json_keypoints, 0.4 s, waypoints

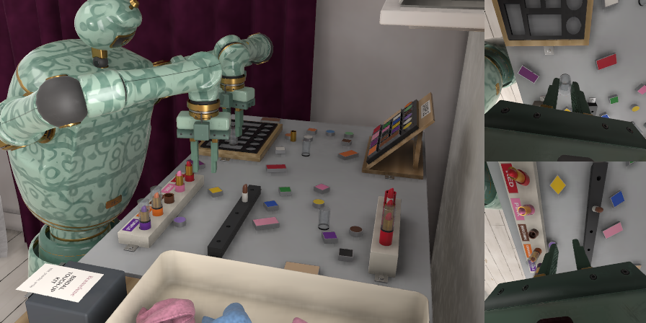R 530 -46 124, -1 -1 -100, 87 49 -1, 29. L 427 211 111, 1 1 -100, 100 6 1, 23. Base. Camera 1199 -888 590, -52 76 -39, 83 56 0
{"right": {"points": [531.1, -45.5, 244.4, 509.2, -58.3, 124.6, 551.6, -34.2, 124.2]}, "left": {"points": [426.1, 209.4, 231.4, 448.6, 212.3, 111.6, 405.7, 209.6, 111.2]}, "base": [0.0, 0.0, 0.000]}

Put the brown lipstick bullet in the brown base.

{"right": {"points": [584.0, 27.7, 213.6, 565.3, 13.3, 93.4, 605.0, 41.7, 93.8]}, "left": {"points": [407.4, 95.5, 251.3, 419.3, 96.8, 131.5, 398.7, 95.4, 131.2]}, "base": [-0.1, -0.1, 0.000]}
